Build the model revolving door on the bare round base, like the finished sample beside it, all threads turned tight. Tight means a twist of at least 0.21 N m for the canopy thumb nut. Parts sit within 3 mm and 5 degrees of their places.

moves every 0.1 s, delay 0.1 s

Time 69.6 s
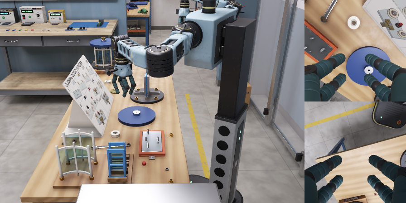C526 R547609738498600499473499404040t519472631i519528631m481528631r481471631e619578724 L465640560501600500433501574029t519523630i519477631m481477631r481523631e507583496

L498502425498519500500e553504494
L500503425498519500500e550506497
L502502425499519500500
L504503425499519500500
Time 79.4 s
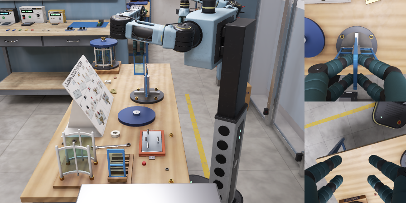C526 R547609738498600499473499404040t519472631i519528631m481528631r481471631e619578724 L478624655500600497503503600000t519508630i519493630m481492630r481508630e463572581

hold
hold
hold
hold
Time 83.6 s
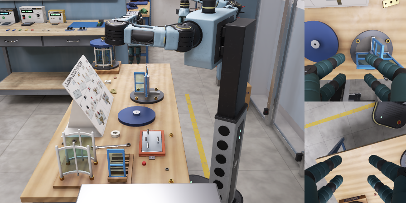C526 R547609738498600499473499404040t519472631i519528631m481528631r481471631e619578724 L473627634500600499504501600030t519523631i519477631m481477631r481523631e460573562

L486505429e516503429
L486506429
L487507429
L488507429499499499500
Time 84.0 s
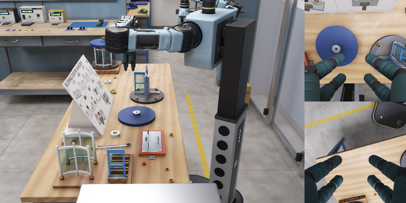C526 R547609738498600499473499404040t519472631i519528631m481528631r481471631e619578724 L468629612500600499503501600030t519523631i519477631m481477631r481523631e464575539

L489507429
L489507428
L491507428
L492506428
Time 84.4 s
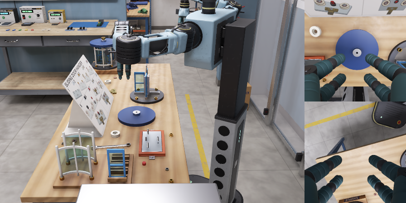C526 R547609738498600499473499404040t519472631i519528631m481528631r481471631e619578724 L463631589500600499503501600030t519523631i519477631m481477631r481523631e476578517

L494506428
L495506428
L497507428499499500500
L498507428
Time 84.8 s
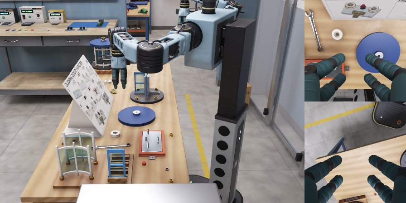C526 R547609738498600499473499404040t519472631i519528631m481528631r481471631e619578724 L460633565501600499503501600030t519523631i519477631m481477631r481523631e495581501

L500507428e559505484
L501506428e555506489
L502506428e551504493
L504507428e546503497
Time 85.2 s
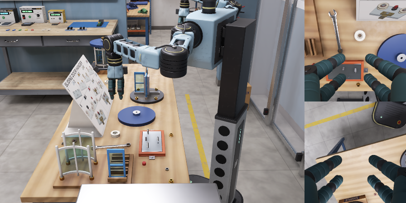C526 R547609738498600499473499404040t519472631i519528631m481528631r481471631e619578724 L459635542500600499502501600030t519523631i519477631m481477631r481523631e515582494

L505507428e542503499
L507507428499499500500
L508506428
L508506428e527500502
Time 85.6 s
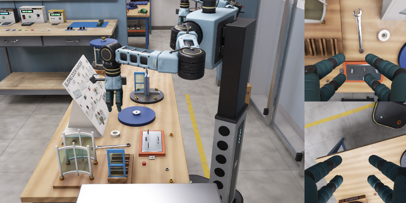C526 R547609738498600499473499404040t519472631i519528631m481528631r481471631e619577724 L460637519501600499501501600030t519523631i519477631m481477631r481523631e530583493

Re499500500 L508506428e520500503
L508506428e514500502
L509506428e510501502
L509507428
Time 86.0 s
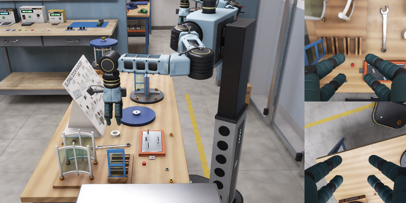C526 R547609738498600499473499404040t519472631i519528631m481528631r481471631e619578725 L462639495501600499501501600030t519523631i519477631m481477631r481523631e537583493

L509507429499499500500
L509508433
L507515449e493504499
L505520468500500501500
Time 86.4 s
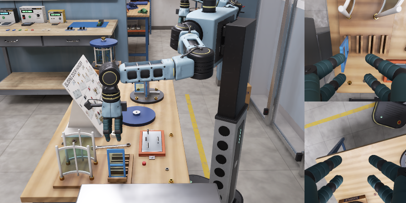C526 R547609738498600499473499404040t519472631i519528631m481528631r481471631e619577724 L464641473501600500500500600030t519523631i519477631m481477631r481523631e537583493

L502518486
hold
L501503499
hold
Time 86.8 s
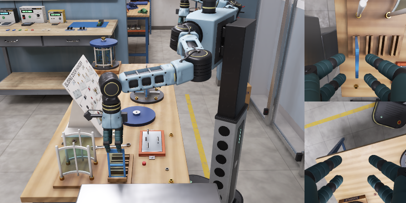C526 R547609738498600499473499404040t519472631i519528631m481528631r481471631e619578724 L464647467500600500500500600030t519523631i519477631m481477631r481523631e536585493

hold
hold
hold
L501500501
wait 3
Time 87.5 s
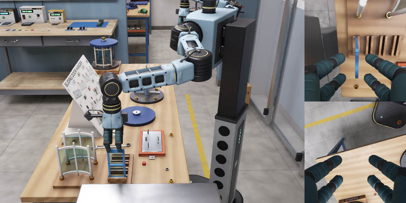C526 R547609738498600499473499404040t519472631i519528631m481528631r481471631e619578724 L464647467500600500500500600030t519523631i519477631m481477631r481523631e536585493

L501507501t500495500i500505500m500504500r500495500
L501514502
L501519502i500505500m500504500r500495500
L501517501t500495500i500505500m500504500r500495500
L501512500i500505500m500504500r500495500
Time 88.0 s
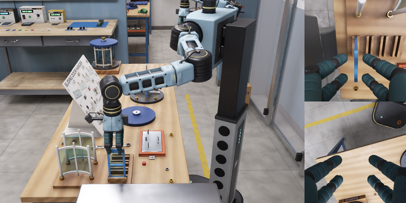C526 R547609738498600499473499404040t519472631i519528631m481528631r481471631e619578724 L465650468500600500500500600021t519518631i519481631m481480631r481518631e536586493

Lt500495500i500505500m500504500r500495500
Lt500495500i500505500m500504500r500495500
Lt500495500i500505500m500504500r500495500
Lt500495500i500505500m500504500r500495500
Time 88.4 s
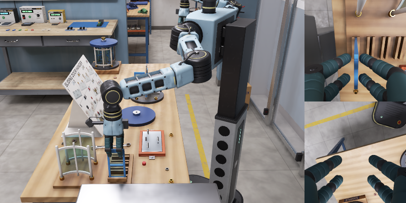C526 R547609738498600499473499404040t519472631i519528631m481528631r481471631e619578724 L465654468500600500500500600010t519513631i519487631m481485631r481513631e536586493

Lt500495500i500505500m500504500r500495500
Lt500497500i500501500m500504500r500495500
Lt500501500m500504501r500499500
Lt500496498i500508497m500505498r500494497
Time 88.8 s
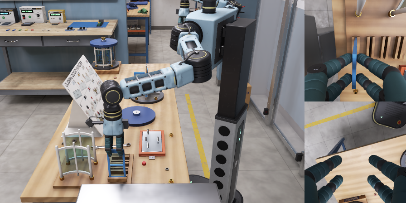C526 R547609738498600499473499404040t519472631i519528631m481528631r481471631e619578724 L465653468500600500500500600004t519509632i519489632m481489631r481508632e536586493

L501497500t500487494i500520490m500517492r500482491
L500484501t500480490i500529483m500526484r500472483
L500468505500502500500t500479488i500531480m500528482r500470480e504494500
L498456518500508500500e505493500
L496454535500516500500t500481489
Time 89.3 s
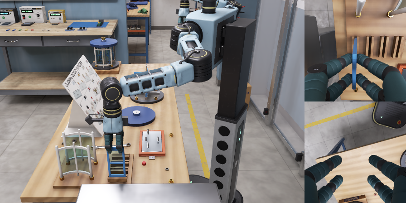C526 R547609738498600500473499404040t519472631i519528631m481528631r481471631e619578724 L464649468500600500500500600000t519507631i519491631m481491631r481507631e536585493

L493463552500523500500r500472481
L492474563501529499500
L491483569501532499500e496497499
Re499500500 L490487572501533499500e492500499
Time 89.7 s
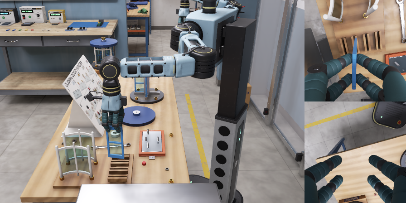C526 R547609738498600500473499404040t519472631i519528631m481528631r481471631e619578724 L463636482499600499522501597000t519507630i519491631m481491630r481506631e539582493

L490489573501533500500e487501498
L490489573501534500500e479499498
L490489572501534500500e473500498
L491488572501534500500e468498498
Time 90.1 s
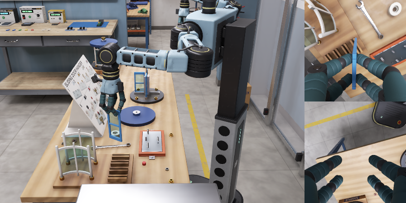C526 R547609738498600500473499404040t519472631i519528631m481528631r481471631e619578725 L460632506500600499557501582000t519507630i519491631m481491630r481506631e535582493

L492489572501534500500e462499500
L495489573501534499500e458500501
L497488573501534499500
L500488573501535500500
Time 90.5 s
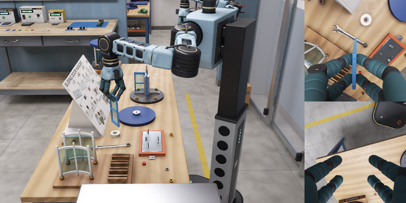C526 R547609738498600500473499404040t519472631i519528631m481528631r481471631e619577724 L457629530500600499584501555000t519507630i519491631m481491630r481506631e524581493

L503488573501535500500
L506488573502535500500
L509488573501535499500
L511488572501535499500
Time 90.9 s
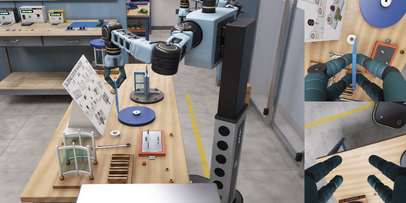C526 R547609738498600500473499404040t519472631i519528631m481528631r481471631e619577724 L458625554500600499598500518000t519507630i519491631m481491630r481506631e507580496

L514488572501535500500
L517488571502535500500
L521488570502535500500
L523488569501535499500
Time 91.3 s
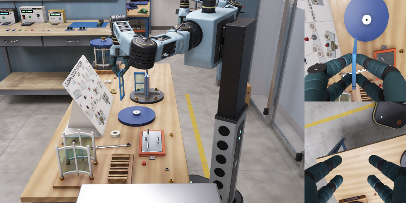C526 R547609738498600500473499404040t519472631i519528631m481528631r481471631e619577724 L462621577500600499598500479000t519507630i519491631m481491630r481506631e487578506

L526488569501535499500e450489557
L528488568501535499500e455488563
L530488567501534500500e462485567
L532488566501534500500
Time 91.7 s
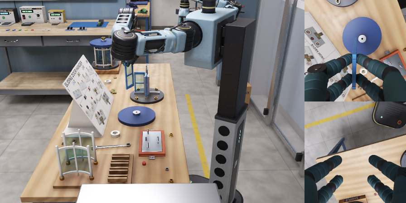C526 R547609738498600500473499404040t519472631i519528631m481528631r481471631e619578724 L470617600500600499582499442000t519507630i519491631m481491630r481506631e470575525

L534489565501534500500
L535489564501534500500
L534488564501534500500m500528481
L534488564501533499500
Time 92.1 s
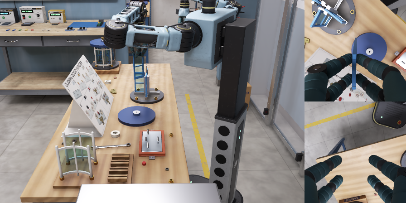C526 R547609738498600500473499404040t519472631i519528631m481528631r481471631e619578724 L481613622500600499554499416000t519507630i519491631m481491630r481506631e461571549

L534490564501533499500e504490575
L533494563501533500500e510491571
L530509555501529500500
L524524545501524500500
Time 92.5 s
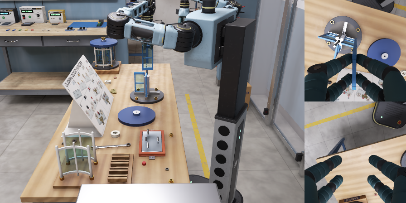C526 R547609738498600499473499404040t519472631i519528631m481528631r481471631e619578724 L492610643500600499519499402000t519507630i519491631m481491630r481506631e462567574

L516535528501516500500
L508535514
L503525503
hold
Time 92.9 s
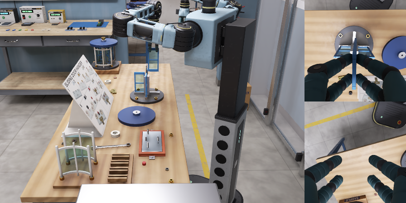C526 R547609738498600499473499404040t519472631i519528631m481528631r481471631e619578724 L499619655500600498497498400000t519507630i519491631m481491630r481506631e465571587

hold
L501501499
hold
hold
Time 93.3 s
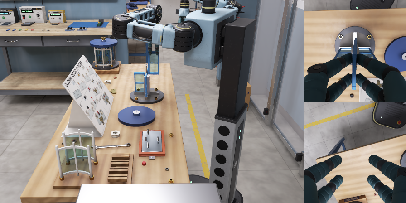C526 R547609738498600499473499404040t519472631i519528631m481528631r481471631e619578724 L499622655500600499497499400000t519507630i519491631m481491630r481506631e465572587

hold
hold
L500499497
hold
hold
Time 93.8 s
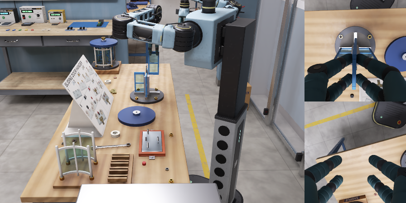C526 R547609738498600499473499404040t519472631i519528631m481528631r481471631e619578724 L499622655500600499497499400000t519507630i519491631m481491630r481506631e465573587

L500499498
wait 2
L501501497502499499500
L501502496503499499500t500482490
L501502496
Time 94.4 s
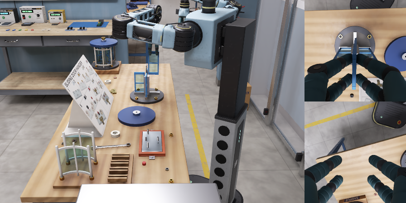C526 R547609738498600499473499404040t519472631i519528631m481528631r481471631e619578724 L499622655500600500497500400000t519507630i519491631m481491630r481506631e465573586

L500502497
L501503498
L501504499500500499500
L501505499
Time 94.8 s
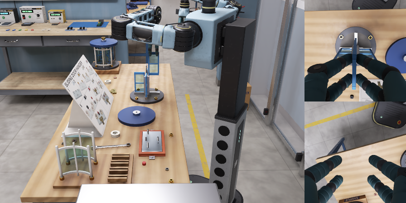C526 R547609738498600499473499404040t519472631i519528631m481528631r481471631e619578724 L499623654501600502498502400000t519507630i519491631m481491630r481506631e464573585

L500504499
L500503498
hold
hold
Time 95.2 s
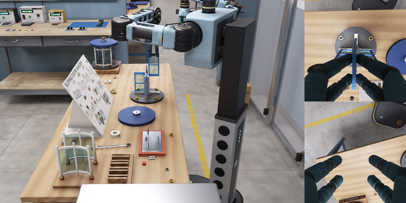C526 R547609738498600499473499404040t519472631i519528631m481528631r481471631e619578724 L499625655502600502498502400000t519507630i519491631m481491630r481506631e464574585

hold
L501514498
L500530498
L500547498
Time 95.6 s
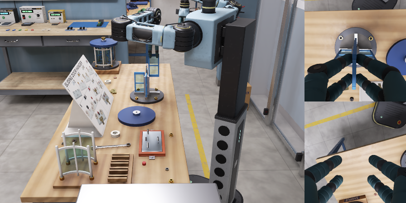C526 R547609738498600499473499404040t519472631i519528631m481528631r481471631e619578724 L499627654502600502498502400000t519507630i519491631m481491630r481506631e464575585

L500554499
L500550498
L501541498
L501525498
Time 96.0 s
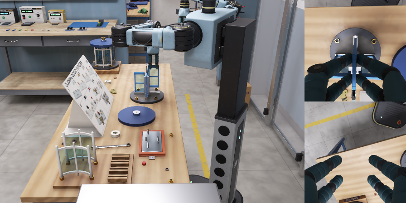C526 R547609738498600499473499404040t519472631i519528631m481528631r481471631e619578724 L498644654502600501498501400000t519507630i519491631m481491630r481506631e464582585

hold
hold
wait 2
L500500499
L500501499
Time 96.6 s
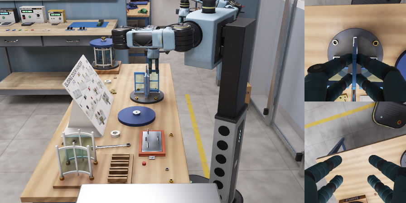C526 R547609738498600499473499404040t519472631i519528631m481528631r481471631e619578724 L499649654502600502498502400000t519507630i519491631m481491630r481506631e464585585

L500504499
L500507499
L500509498
L500509498
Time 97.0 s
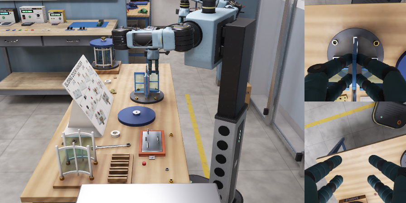C526 R547609738498600499473499404040t519472631i519528631m481528631r481471631e619578724 L498650654502600502498502400000t519507630i519491631m481491630r481506631e464586585

hold
hold
hold
L501500499
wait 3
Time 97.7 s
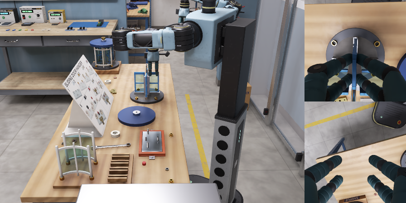C526 R547609738498600499473499404040t519472631i519528631m481528631r481471631e619578724 L498653654502600502498502400000t519507630i519491631m481491630r481506631e464587585

L500499498t500487493i500524486m500523487r500478487
Lt500495498i500509496m500508496r500492496
L500498498t500501500i500499500m500499500r500501500
L500495499t500503500i500497500m500497500r500503500
L501484499t500505500i500495500m500495500r500505500
L501469499t500515500i500486500m500485500r500516500
L500452498500499500500i500488500m500488500r500514500
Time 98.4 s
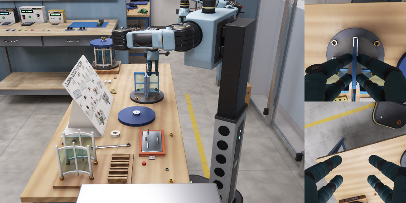C526 R547609738498600499473499404040t519472631i519528631m481528631r481471631e619578724 L498651654502600502498502400006t519510631i519488631m481487630r481510631e464586585

L498441494500497500500t500509500i500492500m500493500r500510500
L493442481500490500500
L487452466500482500500
L480471450500473500500
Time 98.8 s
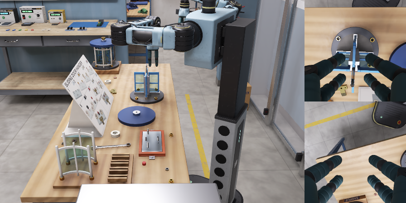C526 R547609738498600499473499404040t519472631i519528631m481528631r481471631e619578724 L498634653501600502501502400030t519523631i519477631m481477631r481523631e463579583

L476487440499468500500e492491438
L473499435499464500500
L473504434499463500500
L473506434499462500500
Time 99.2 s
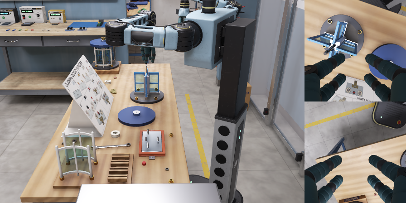C526 R547609738498600499473499404040t519472631i519528631m481528631r481471631e619578724 L490627636500600503533503406030t519523631i519477631m481477631r481523631e460575564

L474507433499462500500
L473507433499462500500
L473507433499463500500
L473507433499463500500
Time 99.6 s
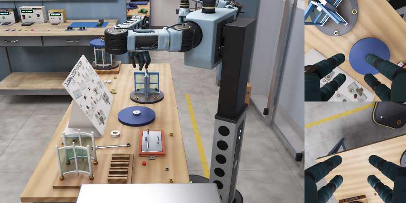C526 R547609738498600499473499404040t519472631i519528631m481528631r481471631e619578724 L480629615499600503570503428030t519523631i519477631m481477631r481523631e463577538

L473507433499463500500
L473507433499462500500
L473507433499462500500
L474506433499462500500
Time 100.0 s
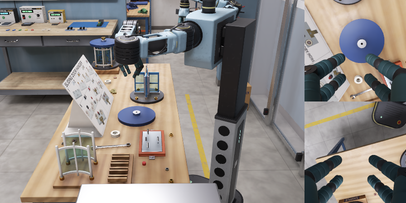C526 R547609738498600499473499404040t519472631i519528631m481528631r481471631e619578724 L470631593499600503593502463030t519523631i519477631m481477631r481523631e477579516

L474506433499463500500
L473506433499463500500
L473507433499463500500e545502476
L473507433499462500500e539503482
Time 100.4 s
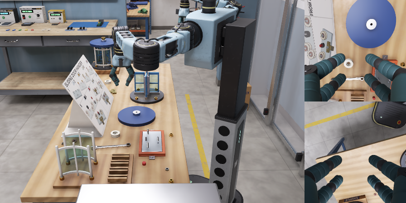C526 R547609738498600499473499404040t519472631i519528631m481528631r481471631e619578724 L461633572498600502600502505030t519523631i519477631m481477631r481523631e494579502

L473507433499462500500e534503486
L473506433499462500500e528501489
L473507433499462500500e523500492
L473507433499463501500e517500494
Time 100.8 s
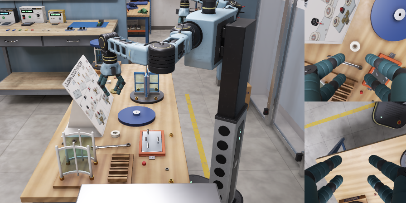C526 R547609738498600499473499404040t519472631i519528631m481528631r481471631e619578725 L451635551498600501589501546030t519523631i519477631m481477631r481523631e506580496

L474507433499463501500e511500497
L474506433498463500500e506500498
L474506433499462500500e500500500
L473506433499462500500e494500501
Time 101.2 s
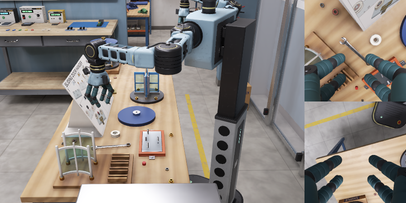C526 R547609738498600499473499404040t519472631i519528631m481528631r481471631e619578725 L442637530498600500562501579030t519523631i519477631m481477631r481523631e511580495

L473507433499462501500e490500502
L474507434498463501500e485500504
L476508438498465500500e482500506
L483514453499474500500e482501506
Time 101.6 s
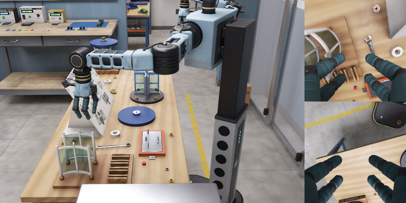C526 R547609738498600499473499404040t519472631i519528631m481528631r481471631e619578725 L432639508499600500523500597030t519523631i519477631m481477631r481523631e508580496

L490520471500484499500e486501506
L496518486500493500500e492501504
L500510494500497500500e497500502
Le500501501
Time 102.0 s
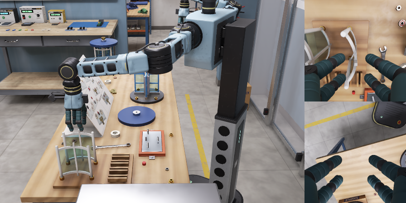C526 R546609738498600499473499404040t519472631i519528631m481528631r481471631e619578725 L427645496501600500500500600030t519523631i519477631m481477631r481523631e502580498

hold
hold
hold
hold
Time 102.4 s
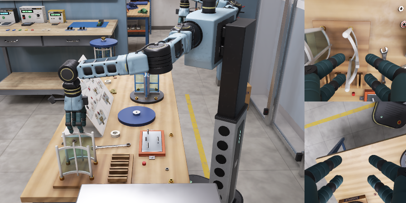C526 R547609738498600499473499404040t519472631i519528631m481528631r481471631e619578724 L427645496500600500499500600030t519523631i519477631m481477631r481523631e502581498

hold
hold
L503499501
hold
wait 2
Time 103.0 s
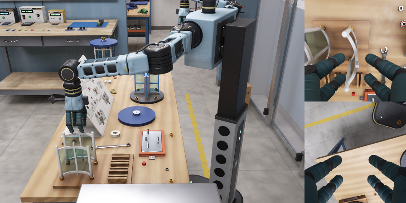C526 R547609738498600499473499404040t519472631i519528631m481528631r481471631e619578724 L427645496500600500499500600030t519523631i519477631m481477631r481523631e503581497

L502507500t500497500i500504499m500503500r500496500
L502514500t500495500i500506499m500504500r500495500
L502519500i500506500r500495500
L501518500t500495500m500504500r500495500
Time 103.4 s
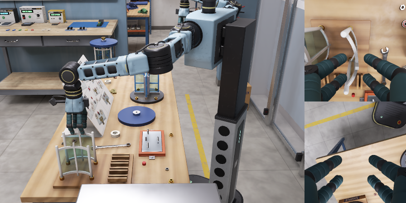C526 R547609738498600499473499404040t519472631i519528631m481528631r481471631e619578724 L427648496500600500499500600023t519520631i519480631m481479631r481520631e503581498

L501512500t500496500i500504500m500504500r500495500
Lt500495500i500505500m500504500r500495500
L502501500t500495500i500505500m500504500r500495500
Lt500495500i500505500m500504500r500495500
